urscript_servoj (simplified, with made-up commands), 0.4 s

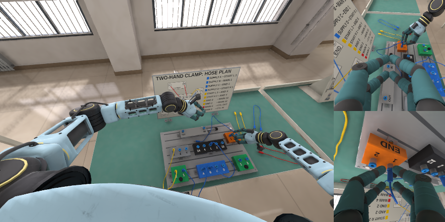R joints 32 58 -61 62 117 -40 -169, 509 -378 77, 38 45 -81, -76 64 0, 11, tips 19 -14 131, 19 13 131, -19 15 131, -19 -15 131. L joints 55 26 -76 97 57 -37 92, 503 -100 278, 33 -73 -60, -91 -41 0, 0, tips 19 7 131, 19 -6 130, -19 -7 130, -19 6 130. Torso joints 887. Base. Camera 127 11 766, 58 11 -81, 18 -98 0
right: servoj([0.5525, 1.0047, -1.0591, 1.0832, 2.0500, -0.6975, -2.9412])
right: rq_move(230)
right: set_thumb([0.019, -0.014, 0.131])
right: set_index([0.019, 0.013, 0.131])
right: set_middle([-0.019, 0.015, 0.131])
right: set_ring([-0.019, -0.015, 0.131])
left: servoj([0.9647, 0.4612, -1.3341, 1.6990, 1.0031, -0.6524, 1.6019])
left: rq_move(255)
left: set_thumb([0.019, 0.007, 0.131])
left: set_index([0.019, -0.006, 0.130])
left: set_middle([-0.019, -0.007, 0.130])
left: set_ring([-0.019, 0.006, 0.130])
set_torso([0.887])
set_base([0.000, 0.000, 0.0000])

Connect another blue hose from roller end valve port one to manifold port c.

right: servoj([0.5518, 1.0141, -1.0624, 1.1032, 2.0438, -0.6902, -2.9259])
right: rq_move(224)
right: set_thumb([0.019, -0.015, 0.131])
right: set_index([0.019, 0.015, 0.131])
right: set_middle([-0.019, 0.016, 0.131])
right: set_ring([-0.019, -0.016, 0.131])
left: set_thumb([0.019, 0.005, 0.130])
left: set_index([0.019, -0.003, 0.129])
left: set_middle([-0.019, -0.002, 0.129])
left: set_ring([-0.019, 0.003, 0.129])
set_base([0.000, 0.000, -0.0001])
